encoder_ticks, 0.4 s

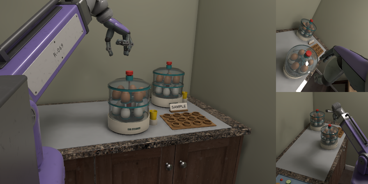R joints 33 123 32 -26 -95 36, 444 -343 364, 0 0 -100, 20 -98 0, 50, tips 15 15 122, 24 80 123, 6 80 123, -8 32 78, -18 32 70. Torso joints 698. Base. Camera -388 -167 440, 92 -29 -27, -29 -96 3
2428,3448,32,1757,971,2463,50,15,15,122,24,80,123,6,80,123,-8,32,78,-18,32,70,698,0,0,2048

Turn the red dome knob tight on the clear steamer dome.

2433,3469,21,1777,966,2423,51,15,15,122,24,80,123,6,79,123,-8,32,78,-18,32,70,698,0,0,2048
